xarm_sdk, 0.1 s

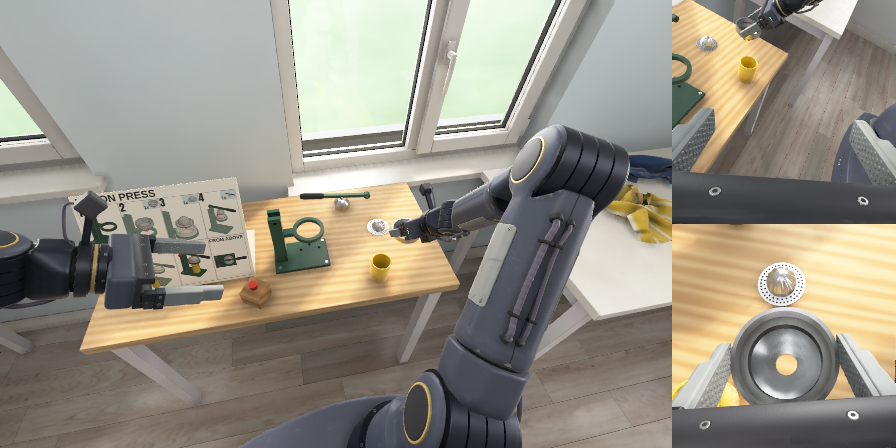R 526 -433 136, 63 4 -78, 7 -100 1, 83. L 370 62 407, 5 -86 -51, -96 -18 22, 110. Base. Camera 46 -30 801, 63 -24 -74, -36 -93 0
right.set_servo_cartesian([526.3, -433.2, 135.6, 179.5, -38.9, 4.2])
right.set_gripper_position(639)
left.set_servo_cartesian([369.8, 62.0, 406.7, 156.8, -56.4, -59.5])
left.set_gripper_position(850)
base.move(0.0, 0.0, 0.0)

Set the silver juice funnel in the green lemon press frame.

right.set_servo_cartesian([536.4, -396.5, 171.1, 179.7, -38.7, 8.5])
right.set_gripper_position(565)
left.set_servo_cartesian([370.1, 62.5, 406.6, 156.8, -56.5, -59.5])
